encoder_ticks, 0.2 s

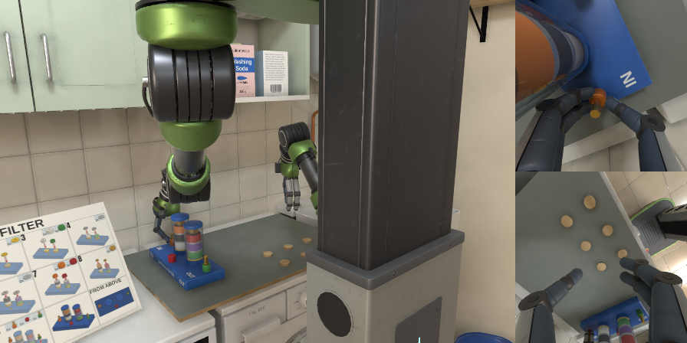R joints 7 1 136 -14 -99 -165, 441 -295 191, 0 0 -100, -87 49 0, 52, tips 0 -35 145, 12 34 147, -12 34 146. L joints -23 48 40 -35 -78 -101, 709 2 62, -3 -7 -100, 64 77 -7, 11, tips 0 12 143, 12 -17 146, -12 -15 146. Torso joints 671. Base. Camera -446 494 546, 78 -59 -21, -60 -80 -3
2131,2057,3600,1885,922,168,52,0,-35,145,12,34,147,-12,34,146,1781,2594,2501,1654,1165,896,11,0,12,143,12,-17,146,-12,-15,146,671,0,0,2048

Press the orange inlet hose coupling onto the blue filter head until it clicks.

2131,2060,3598,1885,920,167,53,0,-35,145,12,35,147,-12,35,146,1779,2591,2508,1652,1157,894,0,0,-18,125,12,10,134,-12,14,132,670,0,0,2048
